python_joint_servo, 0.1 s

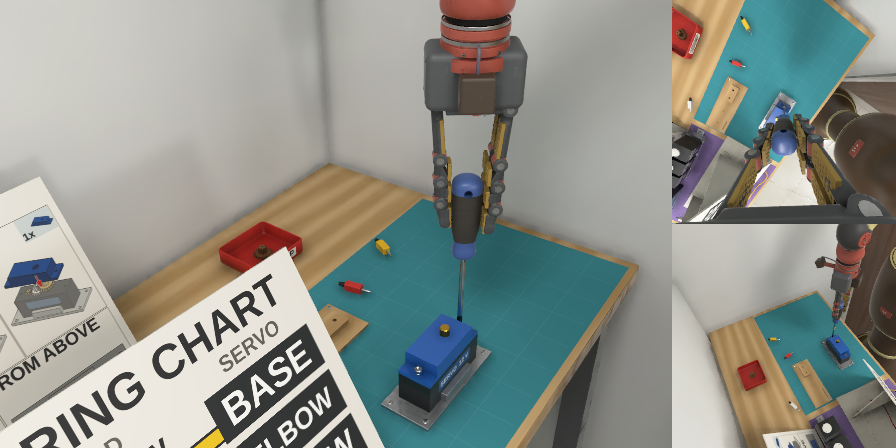R joints 2 1 35 107 0 38 -122, 484 -15 220, -1 0 -100, -87 -50 1, 31. Torso joints 269. Camera 238 565 613, 49 -68 -55, -83 -56 -5
arm.servo_j([0.037, 0.012, 0.609, 1.862, 0.007, 0.664, -2.137])
arm.gripper.move(0.031)
torso.move(0.269)

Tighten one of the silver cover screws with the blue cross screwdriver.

arm.servo_j([0.038, 0.017, 0.613, 1.861, 0.009, 0.657, -1.947])
arm.gripper.move(0.022)
